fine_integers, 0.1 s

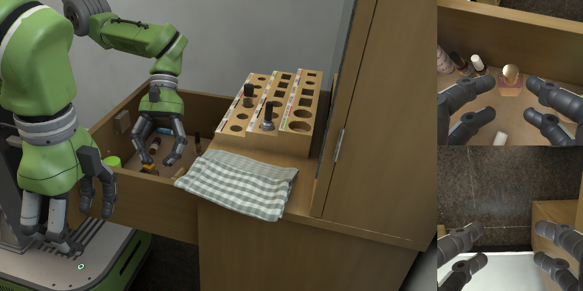R 451 -363 207, 0 0 -100, 0 100 0, 50, tips 18 -33 147, 18 33 147, -18 33 147, -18 -33 147. L 426 -91 115, 14 -62 -77, -98 -21 0, 29, tips 18 23 146, 18 -22 146, -18 -22 147, -18 23 146. Base. Camera 725 -613 564, -24 78 -57, 95 30 1
45144,-36264,20679,-3,-31386,13,4989,1842,-3319,14661,1842,3270,14680,-1842,3271,14680,-1842,-3267,14681,42609,-9121,11516,20384,-16415,7290,2900,1832,2259,14636,1842,-2241,14639,-1842,-2245,14652,-1842,2253,14620,0,0,0

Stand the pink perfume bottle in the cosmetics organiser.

45136,-36269,20680,-2,-31384,8,5032,1842,-3386,14625,1842,3306,14685,-1842,3306,14685,-1842,-3303,14686,42558,-9118,11490,20333,-16361,7325,2899,1832,2269,14612,1842,-2284,14620,-1842,-2222,14722,-1842,2172,14600,-9,10,0
